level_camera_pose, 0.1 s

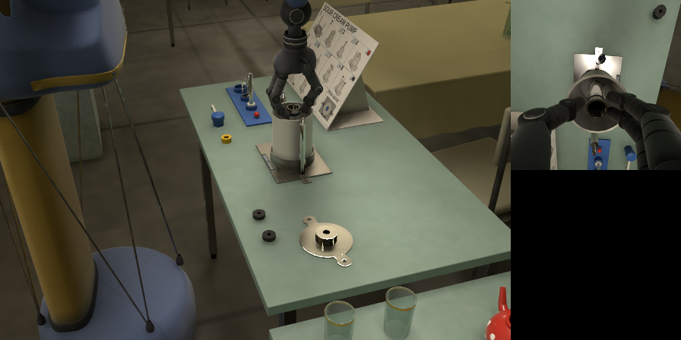R 84 708 1375, 0 100 0, -96 0 -27, 37, tips 0 -30 176, 15 28 178, -15 30 178. Base. Camera 876, -2 55 84, 100 3 0
R521677594500600500404500473037t500500500i500500500m500500500 B500500500

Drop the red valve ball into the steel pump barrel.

R521677594500600500404500473040t500499500i500503500
